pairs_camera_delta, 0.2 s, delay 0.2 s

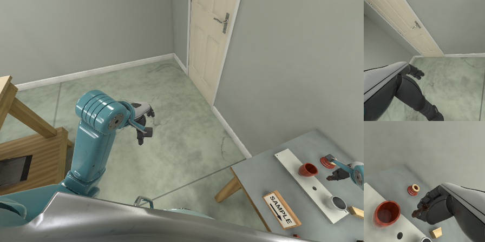R 600 215 551, 5 59 81, 91 -36 21, 4, tips 15 37 125, 25 58 126, 7 55 125. L -124 20 497, 0 61 80, -16 79 -60, 96, tips 15 12 123, 21 -106 124, 4 -106 125. Base. Camera 675, 0 -61 -80

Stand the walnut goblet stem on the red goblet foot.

R: position x=+75 y=-48 z=+45 rotation rx=-0.1 ry=+0.0 rz=+0.0 grip=-4 thumb thumb_x=+2 thumb_y=+13 thumb_z=-4 index index_x=-2 index_y=-7 index_z=-3 middle middle_x=+0 middle_y=-4 middle_z=-2 | L: position x=+0 y=+0 z=+0 | base forward=+0 left=+0 turn_left=+0.0
